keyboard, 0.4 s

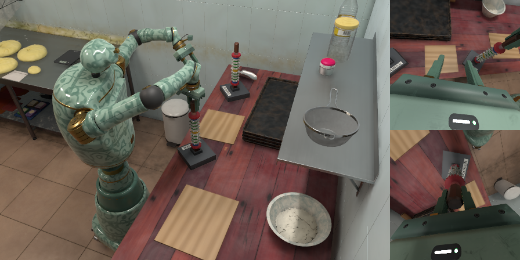R -47 978 1279, 0 100 0, -78 0 63, 31. L -39 912 1542, 56 71 -42, -59 -1 -80, 50. Base. Camera 2120, -3 66 75, 100 4 0

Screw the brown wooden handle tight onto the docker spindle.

R> e46 x3
